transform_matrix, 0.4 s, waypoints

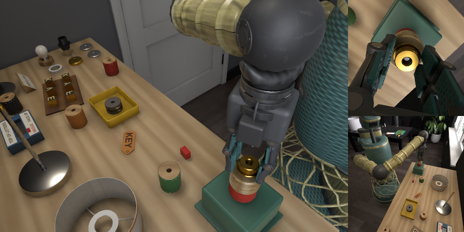R 420 391 188, -1 0 -100, -92 39 1, 39. Camera 495 660 547, 12 -71 -69, -99 -12 -6
matrix: -0.389 -0.921 -0.007 0.420 -0.921 0.389 0.001 0.391 0.002 0.007 -1.000 0.188; gripper: 0.039

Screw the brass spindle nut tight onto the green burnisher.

matrix: -0.389 -0.921 -0.007 0.419 -0.921 0.389 0.001 0.390 0.002 0.007 -1.000 0.188; gripper: 0.000
